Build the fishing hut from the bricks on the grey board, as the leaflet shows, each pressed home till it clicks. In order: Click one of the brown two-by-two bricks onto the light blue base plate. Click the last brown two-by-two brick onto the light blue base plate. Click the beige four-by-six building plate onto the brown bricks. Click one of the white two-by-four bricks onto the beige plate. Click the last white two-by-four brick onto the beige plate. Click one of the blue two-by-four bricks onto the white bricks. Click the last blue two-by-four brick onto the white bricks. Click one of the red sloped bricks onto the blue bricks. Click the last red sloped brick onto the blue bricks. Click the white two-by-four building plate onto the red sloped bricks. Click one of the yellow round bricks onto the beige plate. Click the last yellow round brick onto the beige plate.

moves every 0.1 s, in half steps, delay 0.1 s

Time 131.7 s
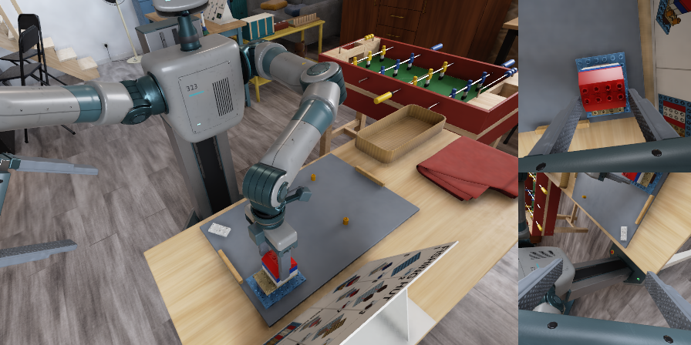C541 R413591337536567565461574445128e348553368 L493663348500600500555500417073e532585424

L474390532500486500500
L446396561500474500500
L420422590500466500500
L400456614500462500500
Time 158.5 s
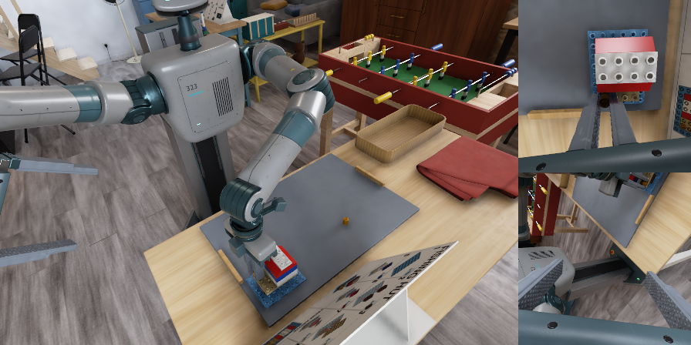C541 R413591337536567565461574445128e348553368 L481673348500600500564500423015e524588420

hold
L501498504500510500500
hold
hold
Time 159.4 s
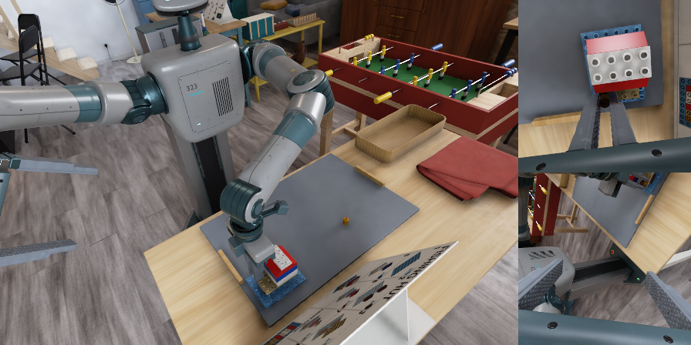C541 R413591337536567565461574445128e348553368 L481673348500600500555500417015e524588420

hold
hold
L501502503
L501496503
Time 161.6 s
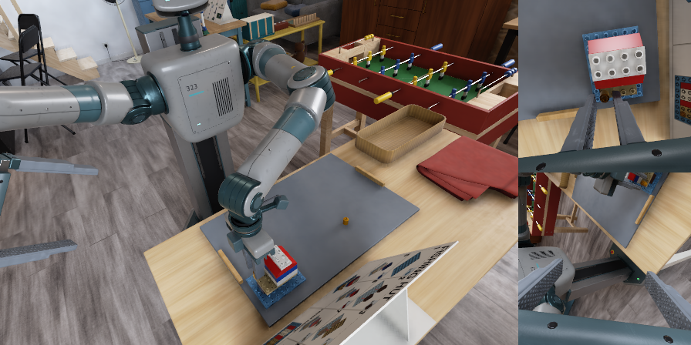C541 R413591337536567565461574445128e348553368 L481668348500600500556500417026e524584421

L543368530
L580404554
L611442574
L634478587
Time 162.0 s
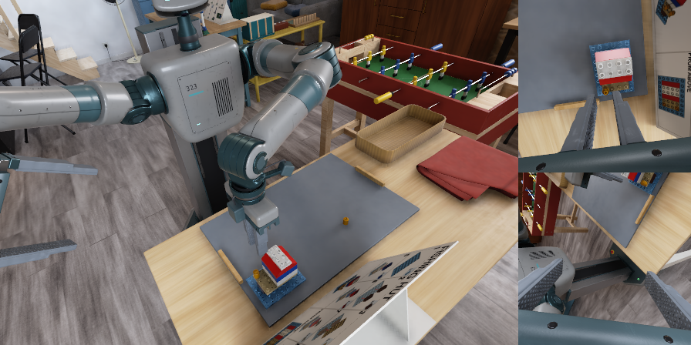C541 R413591337536567565461574445128e348553368 L487646351500600500555500417026e530572425

L643498594e635484584
L644512595
L642522596
L642532596
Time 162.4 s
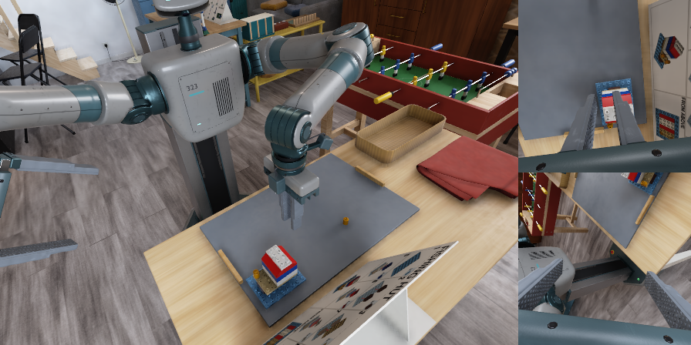C541 R413591337536567565461574445128e348553368 L508643365500600499556499417026e552568439

L641544594502500501503
L636560590
L627576585e585544585
L607596573e568550571
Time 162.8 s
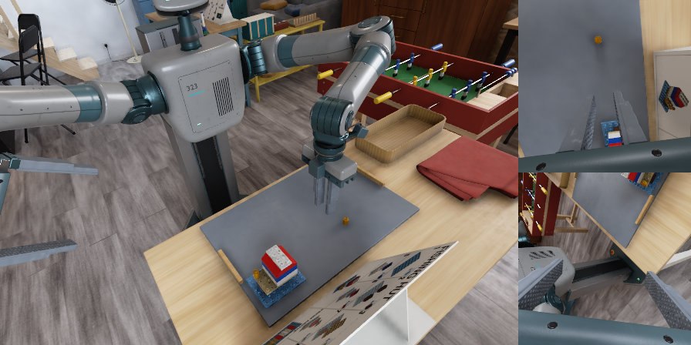C541 R413591337536567565461574445128e347553368 L531650380500600499555500417029e571571455

L587608558
L557604540
L534586525
L515554513
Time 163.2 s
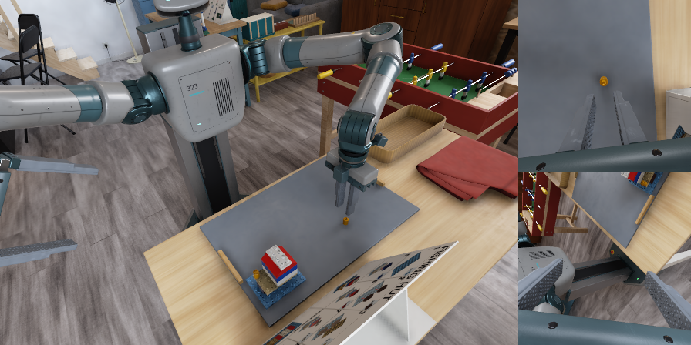C541 R413591337536567565461574445128e347553368 L546666390499600500555500417029e581580466

hold
hold
hold
hold
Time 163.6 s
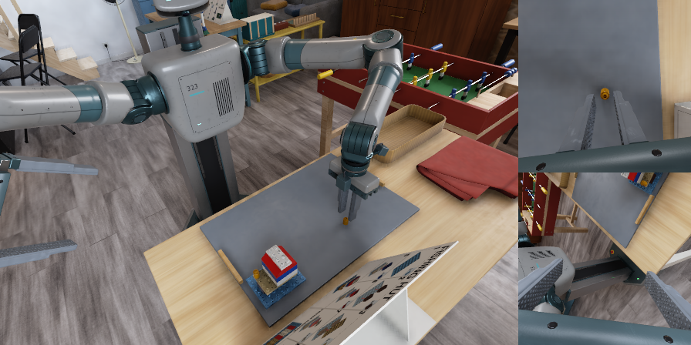C541 R413591337536567565461574445128e347553368 L548673391500600500555500417029e582584467

L499512502
L499526502
L499538502
L501540503
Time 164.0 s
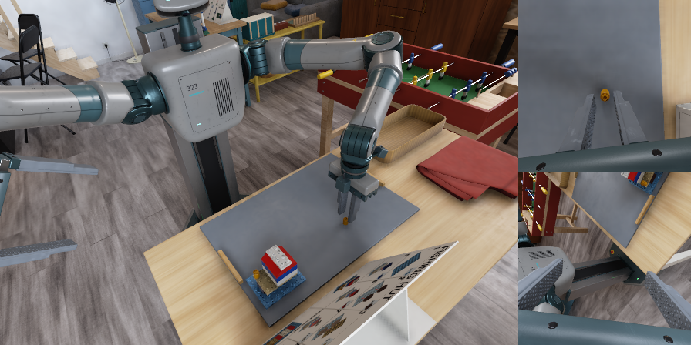C541 R413591337536567565461574445128e348553368 L548675391500600500555500417029e582585466

L501532503
L501520503
hold
L499502502
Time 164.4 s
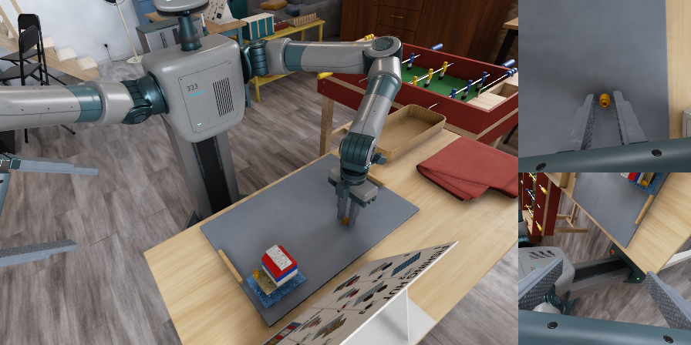C541 R413591337536567565461574445128e348553368 L548681391500600500555500417029e582588466

hold
L499500502500500500472
hold
hold
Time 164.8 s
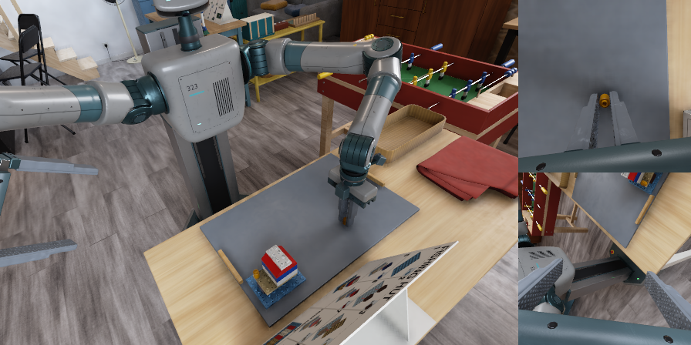C541 R413591337536567565461574445128e347553368 L548681391500600500555500417015e582588466

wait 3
L501502503
hold
hold
L499476502
L497446501
L491404495
L485374489e485430495
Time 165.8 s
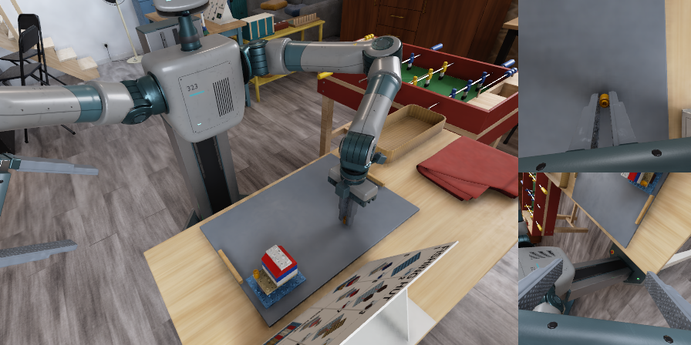C541 R413591337536567565461574445128e348553368 L548679391500600500555500417015e582587466

L470356476
L455350463
L439356448
L423366437
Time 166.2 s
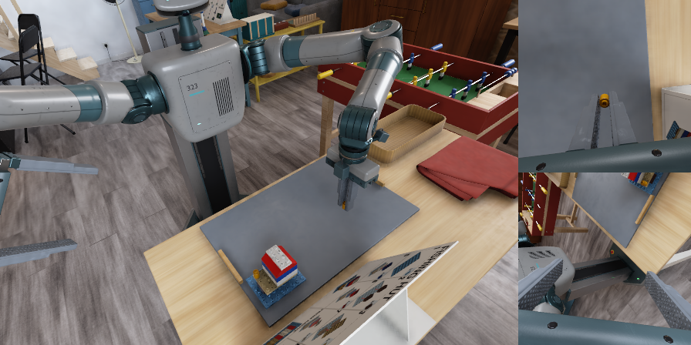C541 R413591337536567565461574445128e347553368 L544657388500600500555500417015e579575464

L408382424
L396400416e397450412
L388418407
L382434401
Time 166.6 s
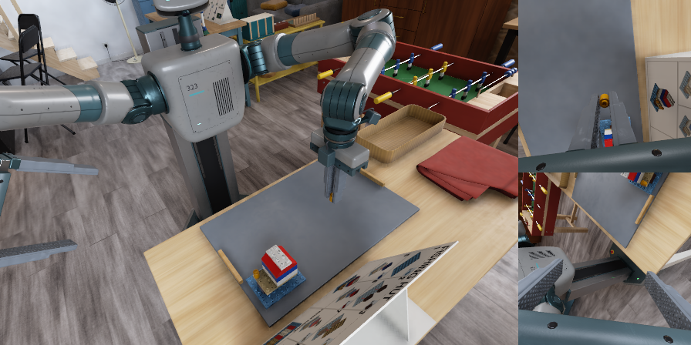C541 R413591337536567565461574445128e347553368 L531638376500600501555501417015e566565453

L379452398
L374470394
L374490394
L374510394
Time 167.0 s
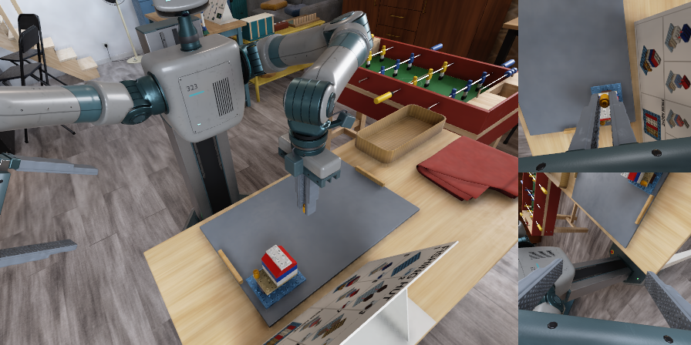C541 R413591337536567565461574445128e348553368 L512629358499600501555501417015e545562437

L383540403
L398572416
L432612443
L465642470
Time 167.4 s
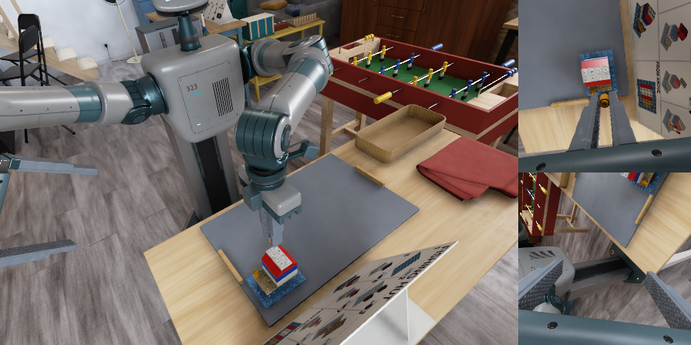C541 R413591337536567565461574445128e348553368 L492633342499600502555502417015e519570422

L490656491
L502656501
L501634504
L499606504498500499500
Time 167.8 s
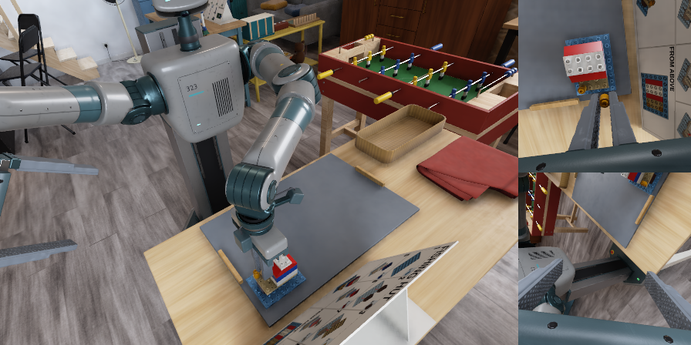C541 R413591337536567565461574445128e348553368 L488657337500600501555501417015e515584418

L499564504
L501530504
hold
hold
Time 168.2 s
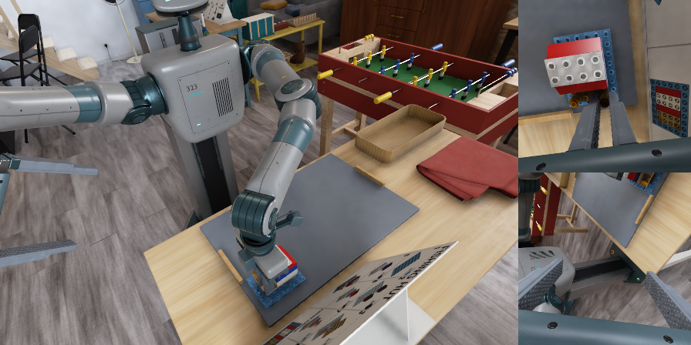C541 R413591337536567565461574445128e347553368 L487671337500600500555500417015e516592418

hold
hold
L501500504
L501504504
hold
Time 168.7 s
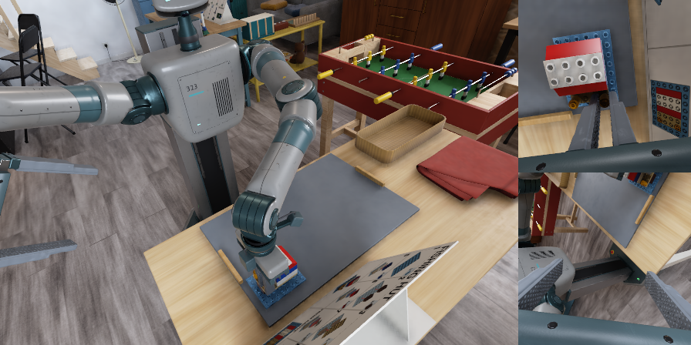C541 R413591337536567565461574445128e348553368 L488671337500600500555500417015e516592418

L501504504500498500500
L501504504500492500500
L501504504500484500500
L501502504500480500500
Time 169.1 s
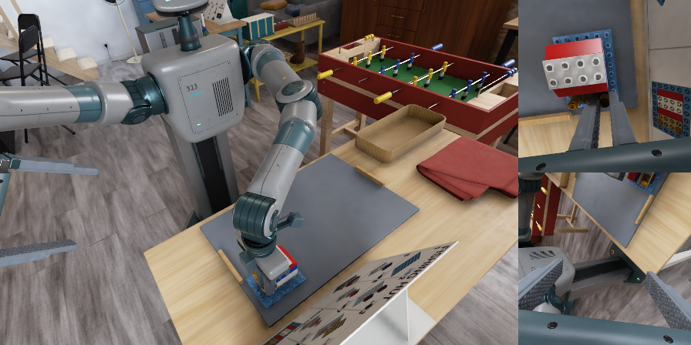C541 R413591337536567565461574445128e348553368 L488672338500600500556500417015e516593418

L501500504500478500500
L501500504500490500500
L501500504500506500500
L501500504500518500500
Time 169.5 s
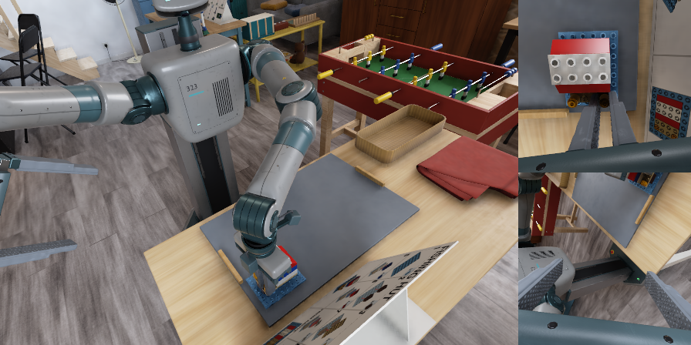C541 R413591337536567565461574445128e348553368 L488672338500600500565500424015e516593418

L501500504500522500500
L501500504500516500500
hold
hold
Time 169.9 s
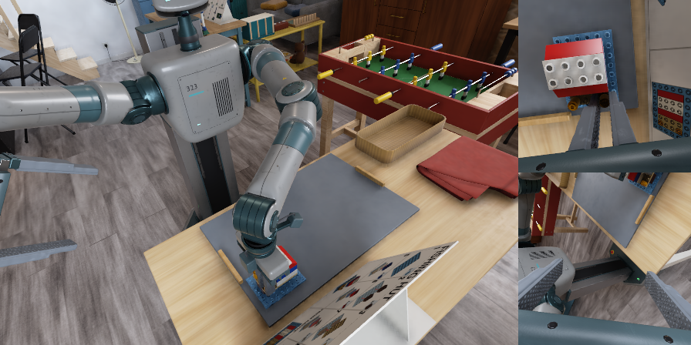C541 R413591337536567565461574445128e348553368 L488672338500600500557500418015e516593418

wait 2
L501504504
L501508504
L501512504
L501514504
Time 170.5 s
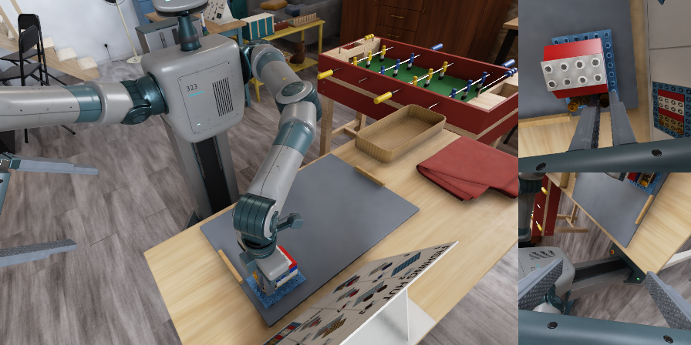C541 R413591337536567565461574445128e348553368 L488673338500600500556500417015e516593418

hold
L501510504
L501504504
L501496504
L501494504
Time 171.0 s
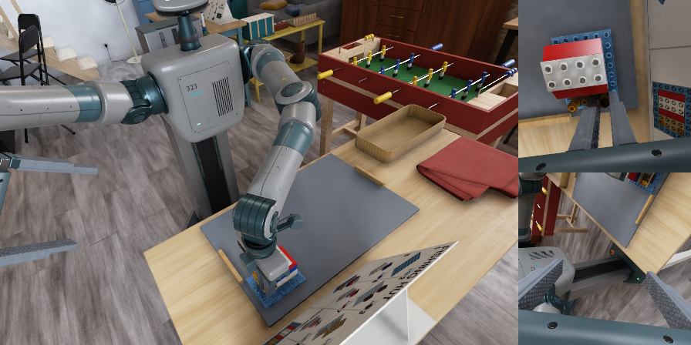C541 R413591337536567564461574445128e348553368 L488673338500600500556500417015e516594418

hold
hold
hold
hold
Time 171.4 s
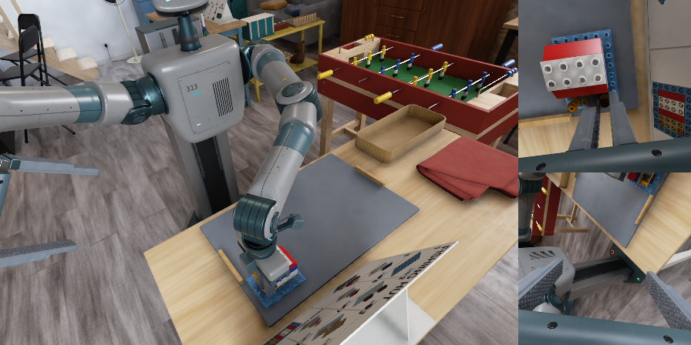C541 R413591337536567565461574445128e348553368 L488673338500600500556500417015e516593418

hold
L501496504
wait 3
L501500504
L501502504500502500511
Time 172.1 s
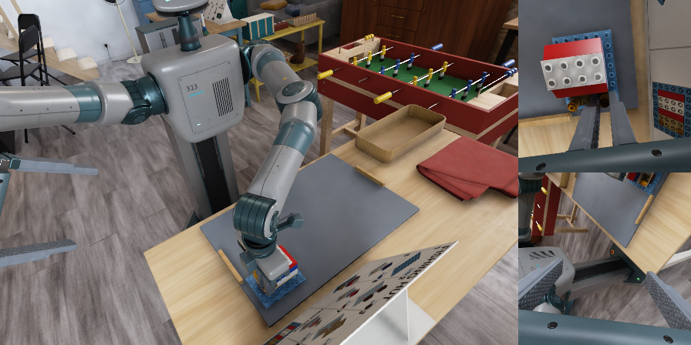C541 R413591337536567565461574445128e348553368 L488673338500600500556500417015e516593418

hold
hold
hold
L499496504
L499478504
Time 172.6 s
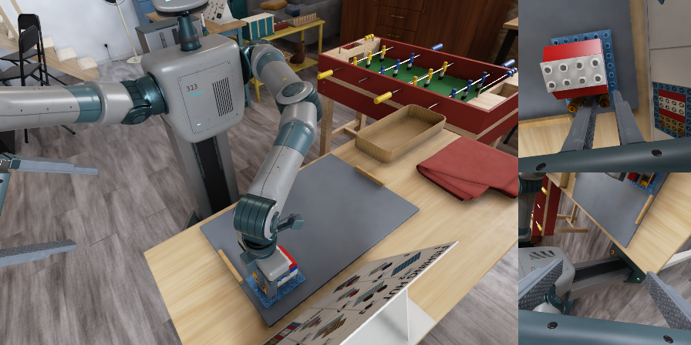C541 R413591337536567565461574445128e348553368 L488673338500600500555500417026e516594418

L499454504
L501420504e492454504
L503394505
L507378513
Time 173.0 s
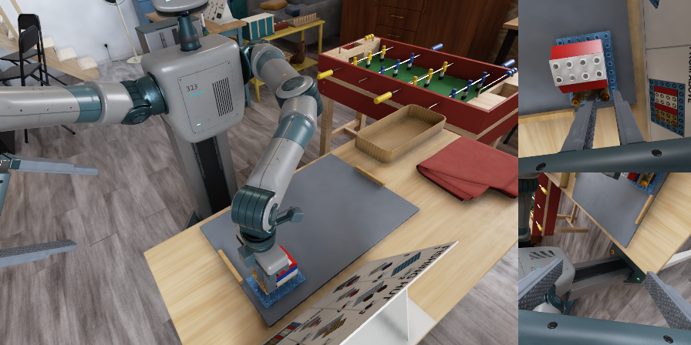C541 R413591337536567565461574445128e348553368 L488666338500600500555500417026e517590418

L510378522500500500540
L511394526500500500540
L509418524500500500540
L505450516500500500534
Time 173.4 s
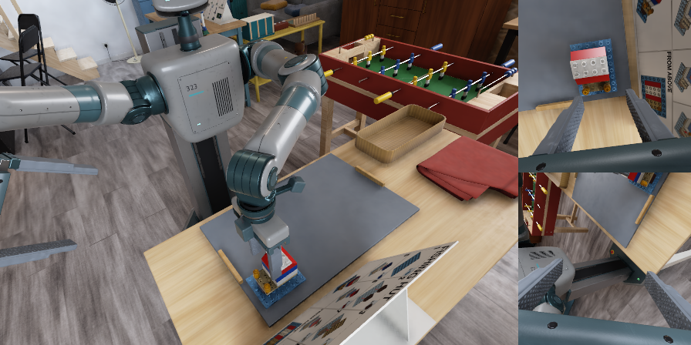C541 R413591337536567565461574445128e348553368 L489647340500600500555500417068e519578420

hold
L501490504
hold
hold
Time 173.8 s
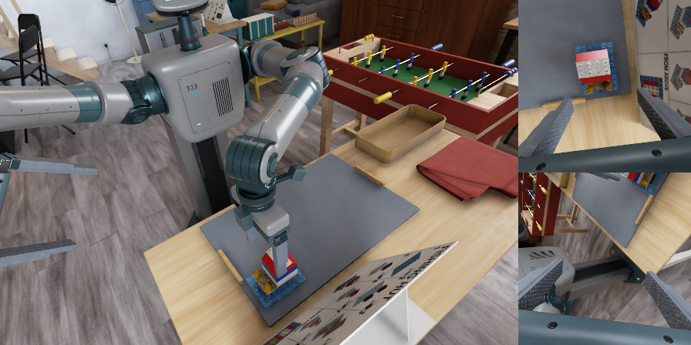C541 R413591337536567565461574445128e348553368 L489643341500600500555500417100e520574421

hold
hold
L501498504
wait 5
L501500503
hold
hold
L501498504
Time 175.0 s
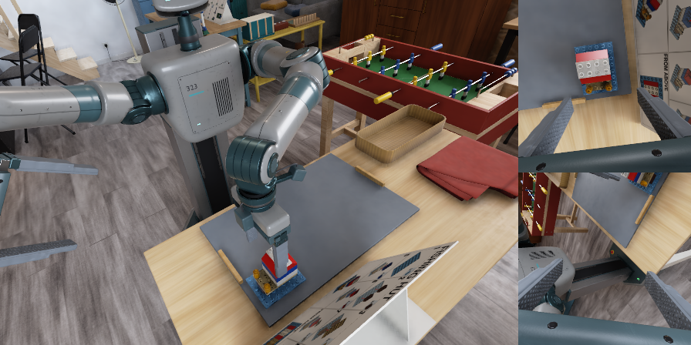C541 R413591337536567565461574445128e348553368 L490643341500600500555500417100e520574421

hold
hold
hold
hold
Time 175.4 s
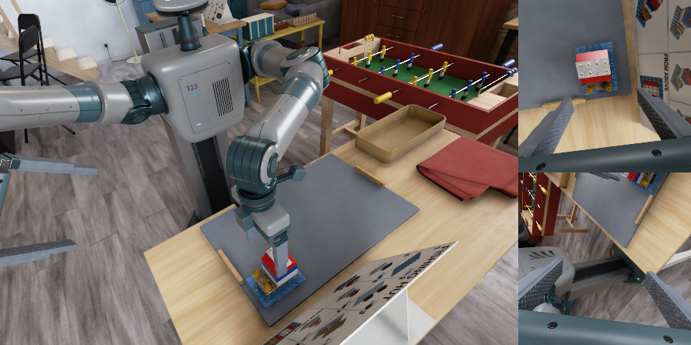C541 R413591337536567565461574445128e348553368 L490643341500600500555500417100e520574421

hold
hold
hold
hold
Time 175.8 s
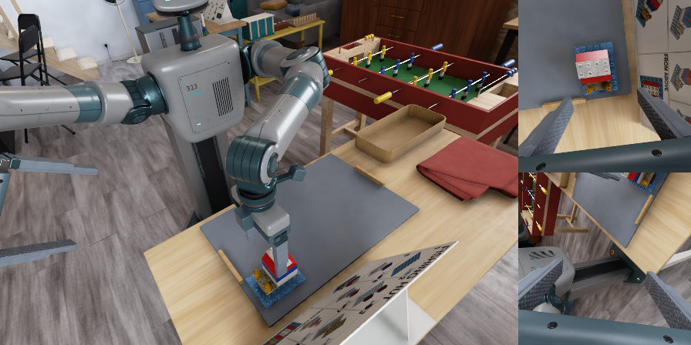C541 R413591337536567565461574445128e348553368 L490643341500600500555500417100e520574421

done
